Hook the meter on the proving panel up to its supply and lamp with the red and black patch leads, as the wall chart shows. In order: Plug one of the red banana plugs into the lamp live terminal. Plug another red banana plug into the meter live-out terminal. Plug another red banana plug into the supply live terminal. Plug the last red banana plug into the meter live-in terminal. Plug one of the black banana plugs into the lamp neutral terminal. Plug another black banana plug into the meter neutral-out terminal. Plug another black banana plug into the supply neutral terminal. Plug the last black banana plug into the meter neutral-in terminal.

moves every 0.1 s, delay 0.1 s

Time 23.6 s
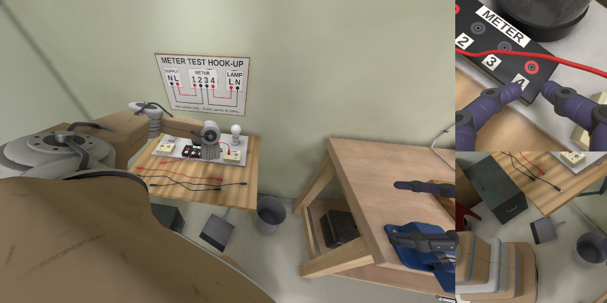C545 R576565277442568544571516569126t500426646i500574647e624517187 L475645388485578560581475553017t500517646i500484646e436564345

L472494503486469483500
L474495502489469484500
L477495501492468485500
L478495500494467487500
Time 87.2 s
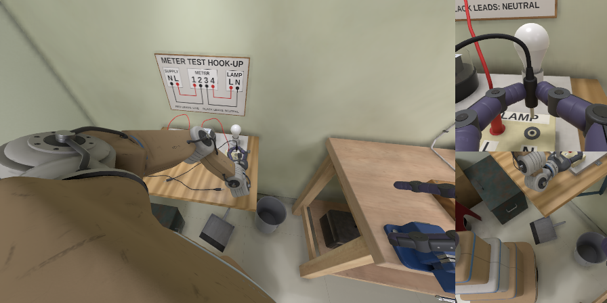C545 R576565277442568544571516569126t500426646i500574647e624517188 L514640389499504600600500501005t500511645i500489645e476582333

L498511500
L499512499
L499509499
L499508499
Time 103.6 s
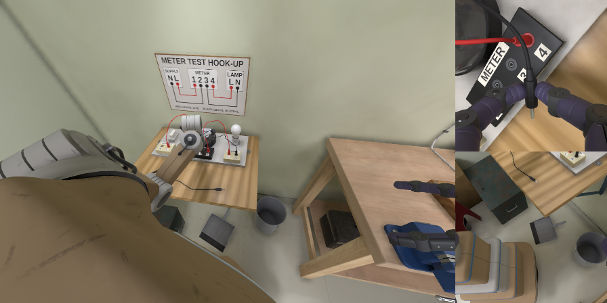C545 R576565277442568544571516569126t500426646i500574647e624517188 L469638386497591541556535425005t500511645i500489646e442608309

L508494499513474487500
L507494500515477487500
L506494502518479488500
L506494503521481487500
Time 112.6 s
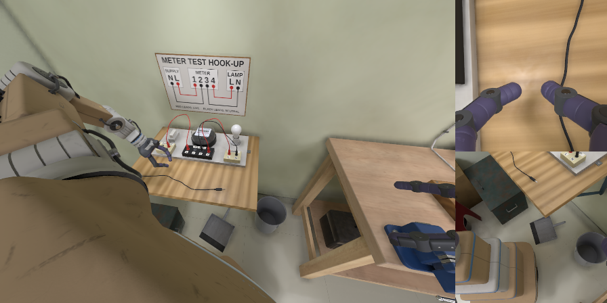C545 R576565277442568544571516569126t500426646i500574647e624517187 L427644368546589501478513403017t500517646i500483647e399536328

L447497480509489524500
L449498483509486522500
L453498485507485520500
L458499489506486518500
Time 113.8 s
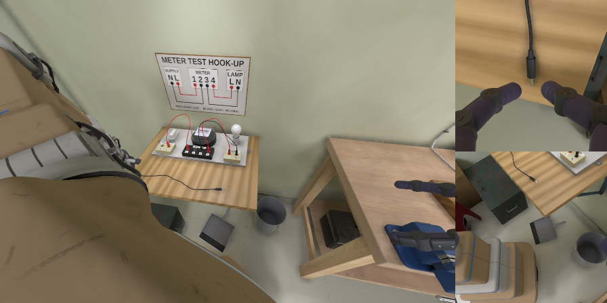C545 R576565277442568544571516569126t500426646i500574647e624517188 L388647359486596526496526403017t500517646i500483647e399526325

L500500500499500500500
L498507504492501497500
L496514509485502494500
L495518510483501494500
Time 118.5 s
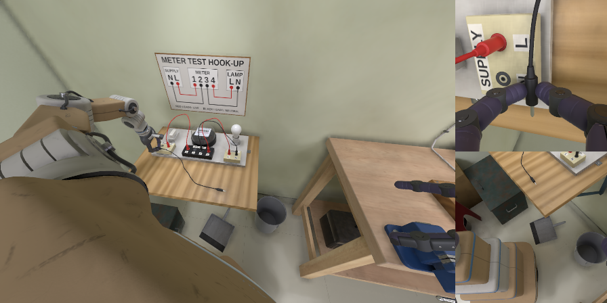C545 R576565277442568544571516569126t500426646i500574647e624517187 L407647399502596528484527405007t500512645i500489646e403554330

hold
L499504499
L499509499
L500511499500501500500
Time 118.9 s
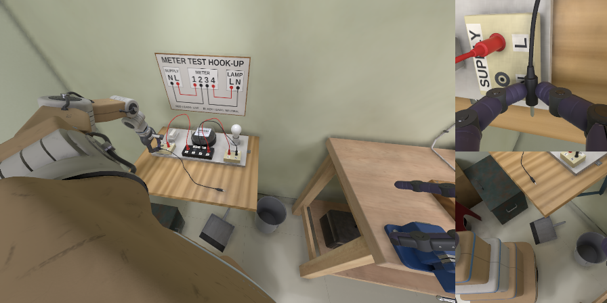C545 R576565277442568544571516569126t500426646i500574647e624517187 L407649399502596527484527405007t500512645i500489646e404555331

L501510498
L501508497
hold
L500506498t500495499
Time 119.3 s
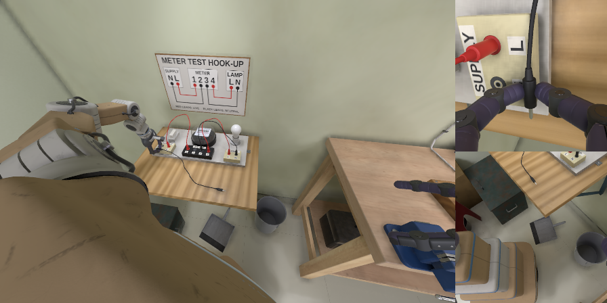C545 R576565278442568544571516569126t500426646i500574647e624517189 L406651400502596528484528405007t500511645i500488645e405559332

hold
hold
Lt500491497i500514496
Lt500482492i500525489
Lt500475486i500535480e503509500
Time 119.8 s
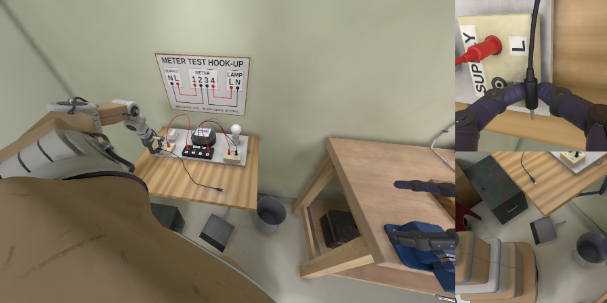C545 R576565278442568544571516569126t500426646i500574647e624517188 L406651400502596528484528405007t500512645i500488644e405559332

L500504497
L500495496
L500484496
L500477498500494496500
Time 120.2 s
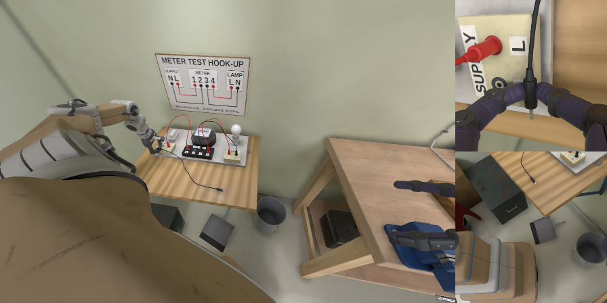C545 R576565278442568544571516569126t500426646i500574647e624517188 L406651400502596528484528405005t500511645i500489645e405559331

L502478497500488491500
L503487497500482486500e495495497
L503496499501478484500e495503494
L502501500502476482500e492507491
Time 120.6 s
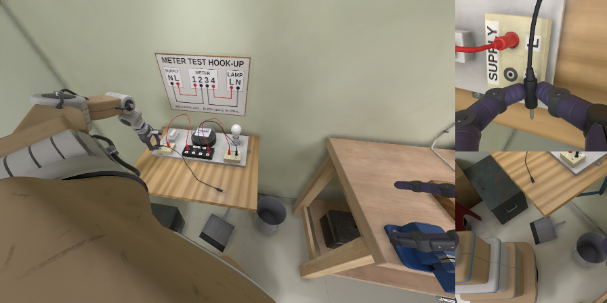C545 R576565277442568544571516569126t500426646i500574647e624517187 L407644400508596528501528404005t500511645i500489645e402554330

L503502501504477481500
L502500501505480482500
L500498501506482484500
L500497502507483483500
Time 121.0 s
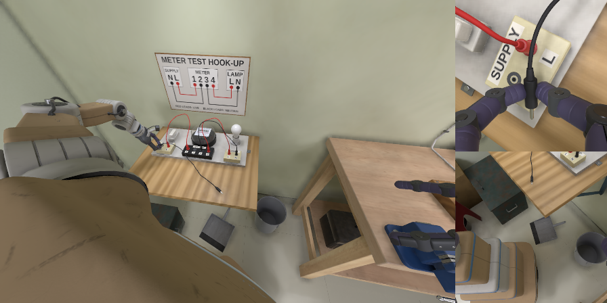C545 R576565277442568544571516569126t500426646i500574647e624517187 L409645401523589538541526413005t500511645i500489645e397559323

L500497503509482482500e489521476
L501495503511482481500
L500494503513482481500
L499493503515482481500
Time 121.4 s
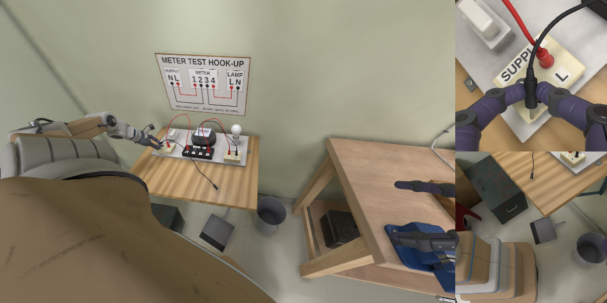C545 R576565277442568544571516569126t500426646i500574647e624517187 L409644403533576556568522430005t500511645i500489645e393569311

L499492503516482481500
L500491502518483482500
L500491502519483483500
L501490501521483483500
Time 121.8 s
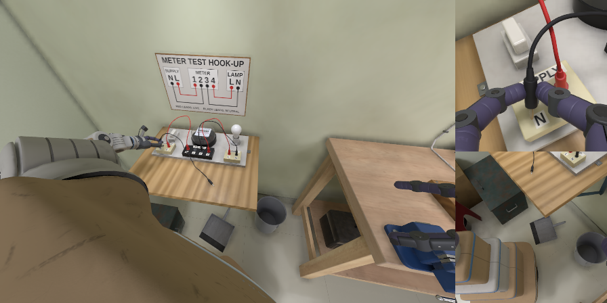C545 R576565277442568544571516569126t500426646i500574647e625517188 L409641406532552579588515454005t500511645i500489645e395585297

L501490501521484485500
L501492500520486487500
L501492499519488489500
L501496498517489492500
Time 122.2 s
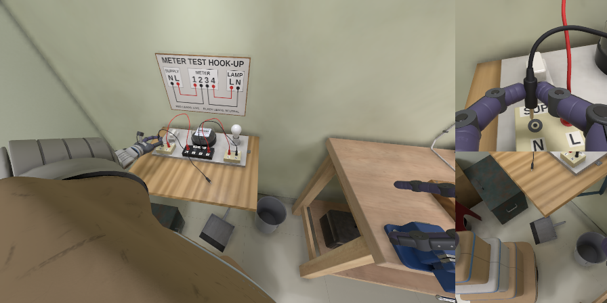C545 R576565278442568544571516569126t500426646i500574647e624517188 L408637407521522595597505477005t500511645i500489645e406599289

L501500498515490494500
L502506498510493496500
L502511498505496498500
L501509498
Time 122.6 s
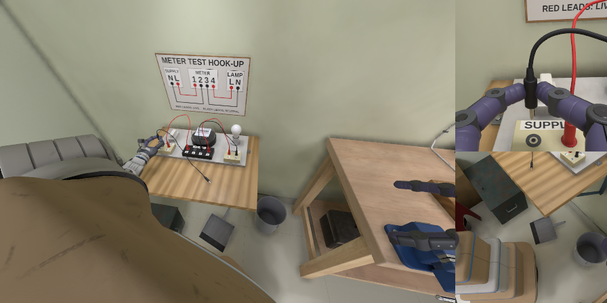C545 R576565278442568544571516569126t500426646i500574647e624517188 L408638407511504599599500489005t500511645i500489645e415605289

L500503499
hold
hold
hold
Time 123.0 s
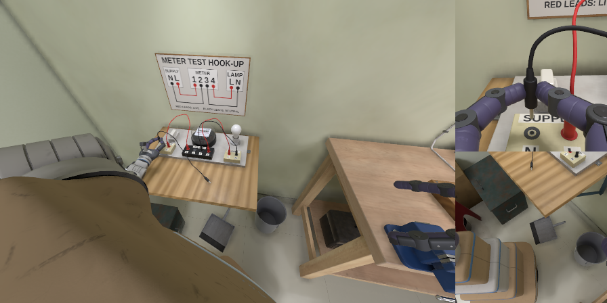C545 R576565277442568544571516569126t500426646i500574647e624517188 L408640407510503599600500490005t500511645i500489645e416605290

hold
hold
L500499499
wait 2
L500498499
hold
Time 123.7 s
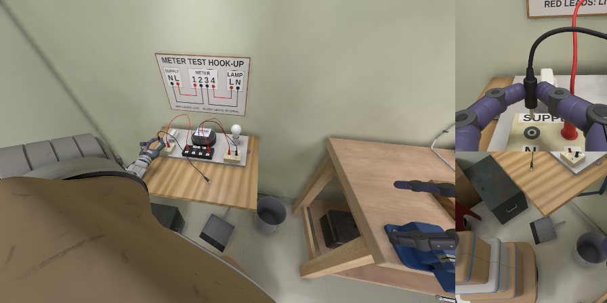C545 R576565277442568544571516569126t500426646i500574647e624517188 L408640407510504599600500490005t500511645i500489645e416605290

L500500499
L499506500
L499510501501500499500
L500510500
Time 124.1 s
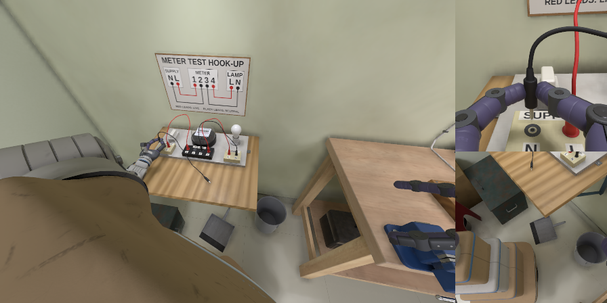C545 R576565277442568544571516569126t500426646i500574647e624517188 L408642407510503599600500490005t500511645i500489645e417605291

L500508500
L500506499
L500504499
hold
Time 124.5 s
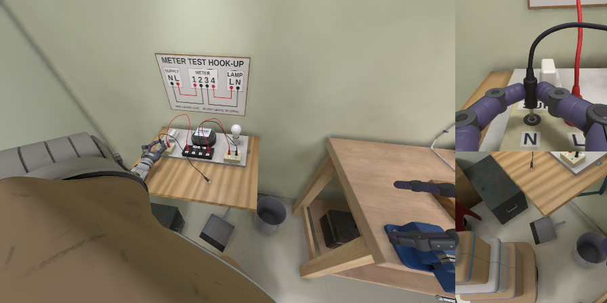C545 R576565277442568544571516569126t500426646i500574647e624517188 L408646408510503599600499490005t500511645i500489645e419605296

hold
hold
L500502499
L500505499
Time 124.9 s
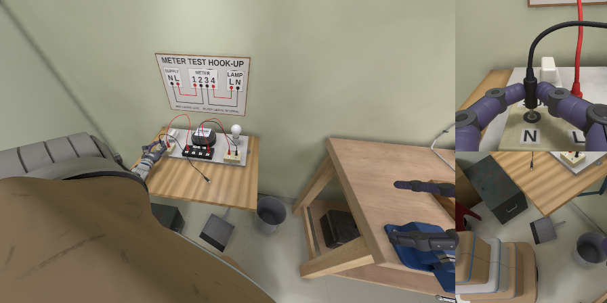C545 R576565277442568544571516569126t500426646i500574647e624517188 L408647408510502599600499490005t500511645i500489645e419605297

L500506498
L500507498
L500507499
L500507499
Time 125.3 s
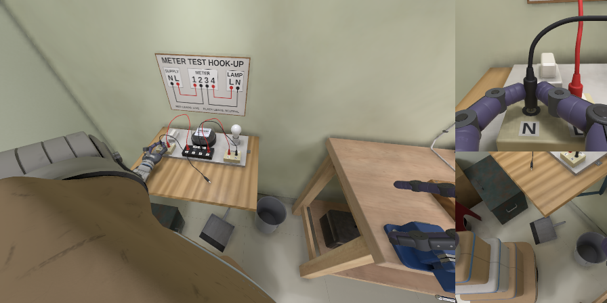C545 R576565278442568544571516569126t500426646i500574647e624517188 L408648408510502599600499490005t500511645i500489645e420605299

L499507498
L499508498
hold
hold
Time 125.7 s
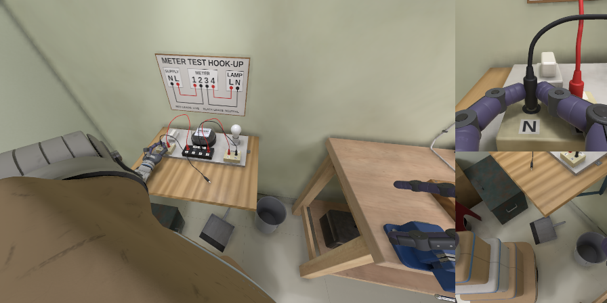C545 R576565278442568544571516569126t500426646i500574647e624517189 L408650408510502599600500490005t500511645i500489645e421604303

hold
hold
L500500498
L500498498
L500497499499500500500
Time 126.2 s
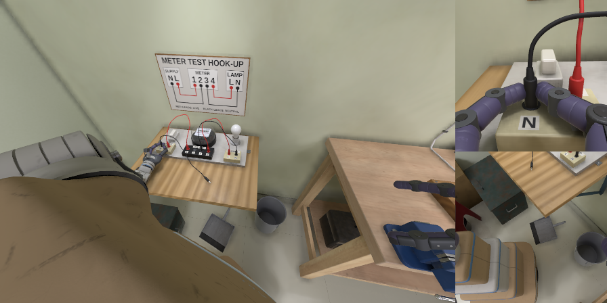C545 R576565278442568544571516569126t500426646i500574647e624517189 L408650408510502599600499490005t500511645i500489645e421605302

hold
L500497499
hold
hold
hold
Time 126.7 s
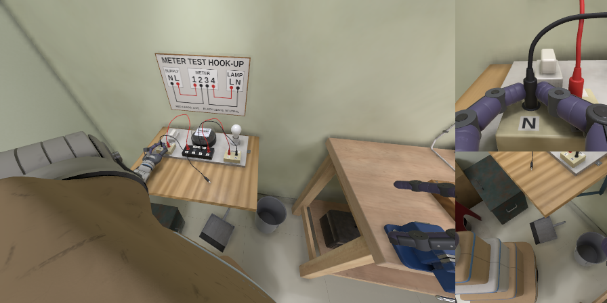C545 R576565277442568544571516569126t500426646i500574647e624517188 L408650407510503599600499490006t500511645i500489645e420605299

Lt500481490i500527487
L500498499t500493497i500510496
Lt500501500i500499500
L500498498t500503500i500497500
L500499497t500504500i500496500
L499499496
L499498493
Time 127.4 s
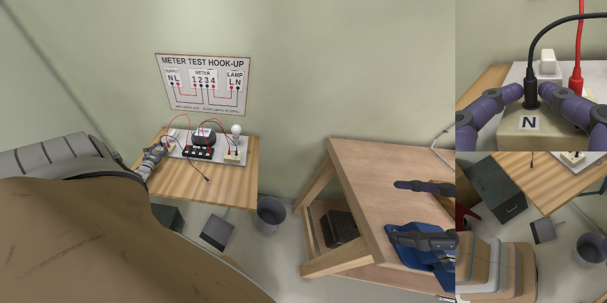C545 R576565277442568544571516569126t500426646i500574647e624517188 L408650407510503599600499490013t500515645i500485646e420605299

L499497489t500502500i500498500
L499496484i500498501
L499495482t500502501i500498501
L499495487
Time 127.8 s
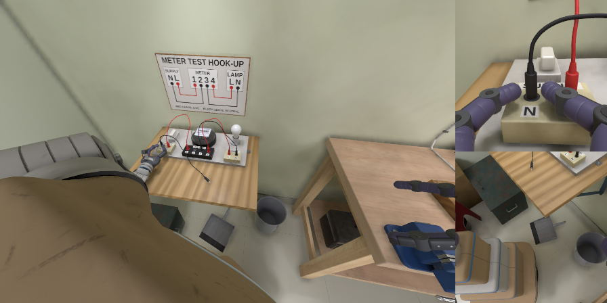C545 R576565277442568544571516569126t500426646i500574647e624517188 L407649402510503599600499490018t500518646i500483646e419606291

Lt500501500
hold
hold
hold
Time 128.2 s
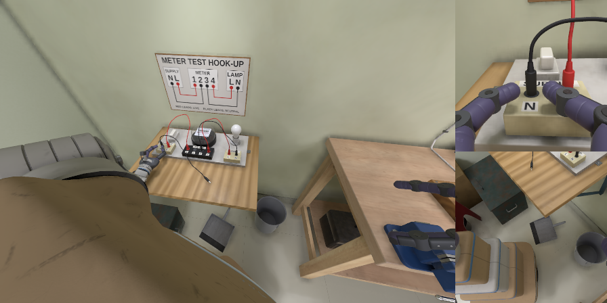C545 R576565278442568544571516569126t500426646i500574647e624517188 L407649401510503599600499490020t500519646i500482646e418607290

L501497495497498499500i500501500
L503496491494496499500t500496499i500506498
L508493490490494498500t500501500i500501500
L513490491487493497500t500496499i500507498e501502471
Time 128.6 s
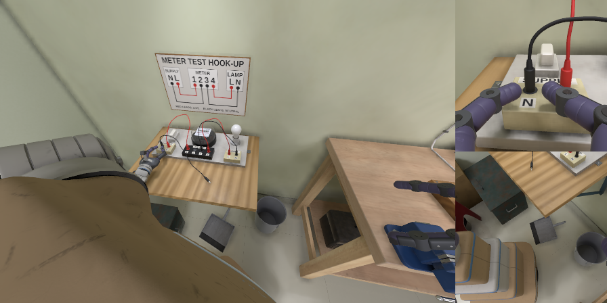C545 R576565277442568544571516569126t500426646i500574647e624517188 L408648399506509599600498494015t500517645i500485646e418607285

L518487490484491496500t500501501i500498501e503502472
L521486489482490496500t500497499i500504499
L524485487481489495500t500501501i500497501
L526485486480488493500
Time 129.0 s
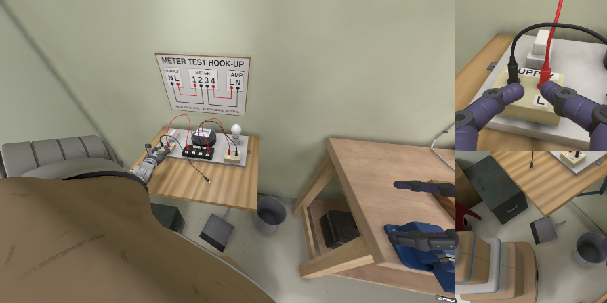C545 R576565278442568544571516569126t500426646i500574647e624517188 L417644394493535593599492511012t500516645i500487646e421609273

L528485484479488493500
L530485481478488492500
L533485478477487491500e518507517
L537486476477487489500e506503527
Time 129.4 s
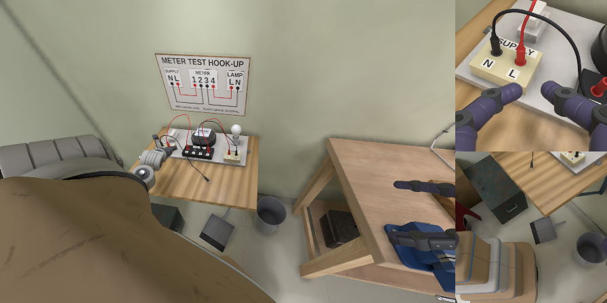C545 R576565278442568544571516569126t500426646i500574647e624517188 L428639386484562576594487531016t500517646i500484646e429612275

L540488473477488488500
L541491469477488487500
L541495467479489488500
L540498467482491489500
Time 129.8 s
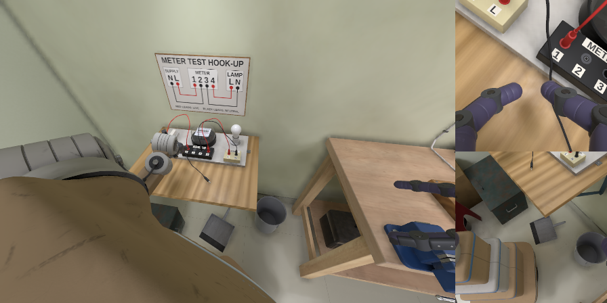C545 R576565277442568544571516569126t500426646i500574647e624517188 L443636375485583554586483548016t500517646i500484646e425611284

L540501467485492488500
L541504468487494488500
L539508471490496489500
L536510475492497489500
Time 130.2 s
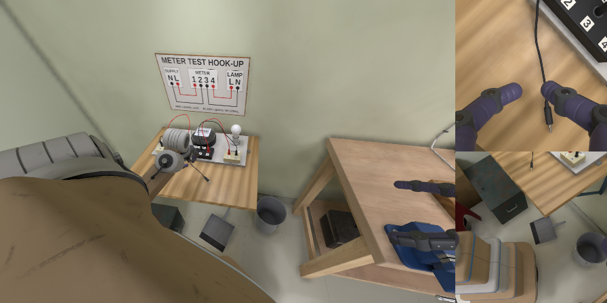C545 R576565277442568544571516569126t500426646i500574647e624517188 L460637361495593536578481560016t500517646i500484646e428611290

L531512479494497489500
L526513485495498489500
L517516492496499492500
L509517498498500495500
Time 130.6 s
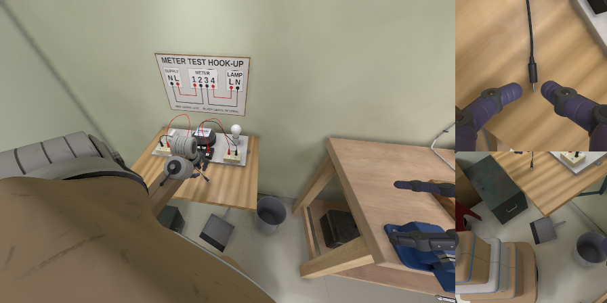C545 R576565277442568544571516569126t500426646i500574647e624517188 L473643354508596528572475564016t500517646i500484646e436614285

L503511501499500498500
hold
hold
hold
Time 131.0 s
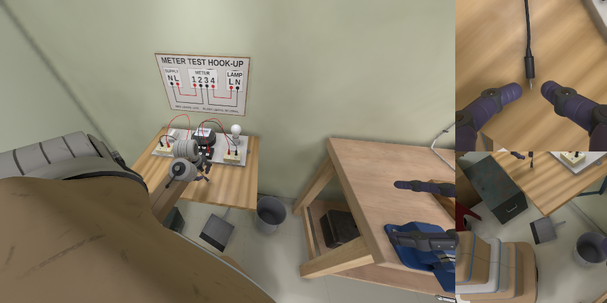C545 R576565277442568544571516569126t500426646i500574647e624517188 L474647354511596527572474565016t500517646i500484646e442615282

hold
L499499500
L498499501
hold
hold
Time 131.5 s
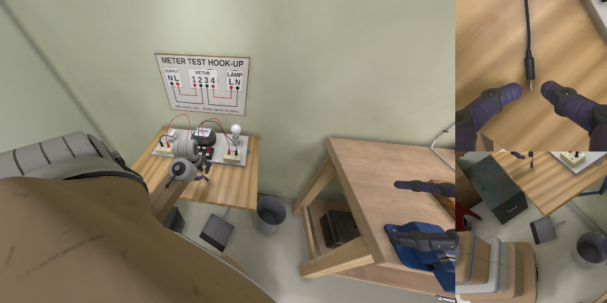C545 R576565277442568544571516569126t500426646i500574647e624517188 L474647354511596527572474565016t500517646i500484646e442615282

hold
L501507505492499502500
L503515510484499505500
L504519513481499505500
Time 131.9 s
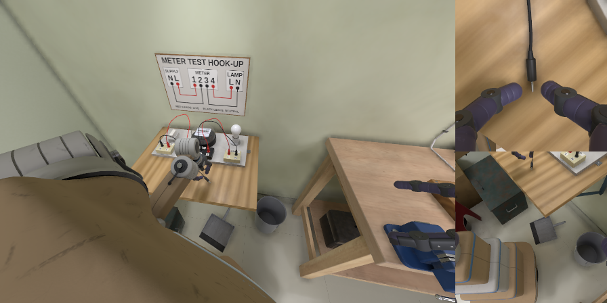C545 R576565278442568544571516569126t500426646i500574647e624517188 L475651356507598516572483568016t500517646i500484646e445615289

L503518510483499504500
L501517505488499503500
L500515502494500502500
L500512500498500500500
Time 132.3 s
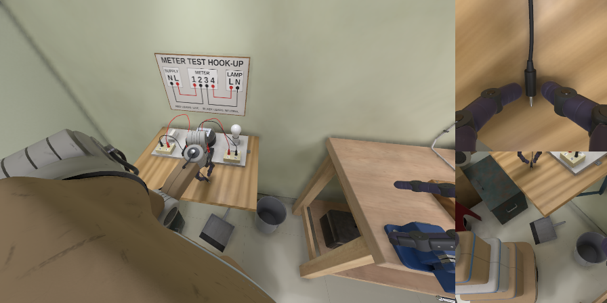C545 R576565277442568544571516569126t500426646i500574647e624517188 L475658358503600499571499570016t500517646i500484646e451613297

L500509499
L499505499
hold
hold
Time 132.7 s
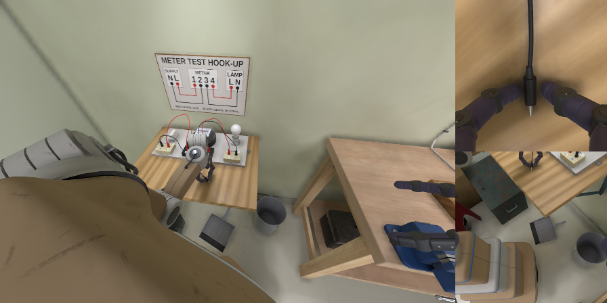C545 R576565277442568544571516569126t500426646i500574647e624517188 L475661359503600498571499570016t500517646i500484646e453613297

Li500499500
Lt500495500i500504500
hold
L499501499t500495500
Lt500495500i500504500
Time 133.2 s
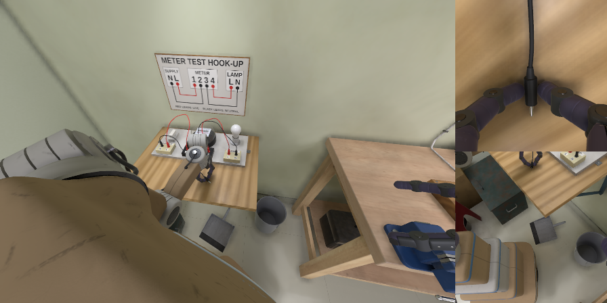C545 R576565277442568544571516569126t500426646i500574647e624517188 L475661359503600498571499570010t500513646i500487646e453613297

Lt500499500i500501500
Lt500496498i500506498
Lt500493496i500511495
hold
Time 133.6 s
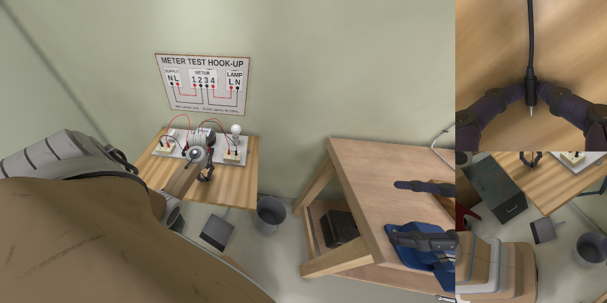C545 R576565277442568544571516569126t500426646i500574647e624517188 L475661359503600498571499570008t500512646i500488646e453613297

L499501499t500493497
hold
hold
L496490499500498500500
L493479501501495499500
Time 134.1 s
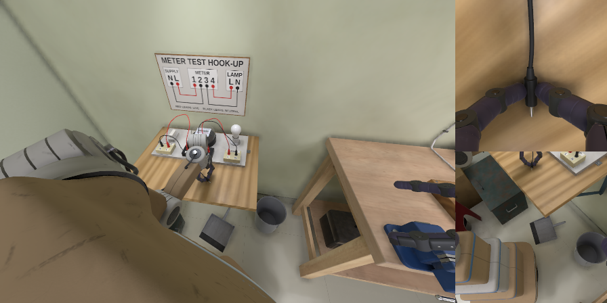C545 R576565277442568544571516569126t500426646i500574647e624517188 L475661359503600498571499570007t500512645i500488646e453613297

L485470504503491498500
L478469508504487496500
L471471515506482495500
L469476521507480495500
